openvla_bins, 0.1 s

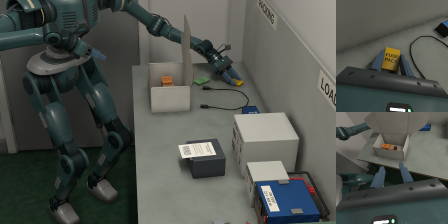R -255 -212 1836, 70 28 65, 52 43 -74, 40. L 306 -140 2216, 66 74 -12, -58 41 -70, 41. Base. Camera 1013, 0 -86 -50

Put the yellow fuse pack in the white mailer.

128 128 128 128 128 128 92 128 127 127 128 128 128 90 128 128 128
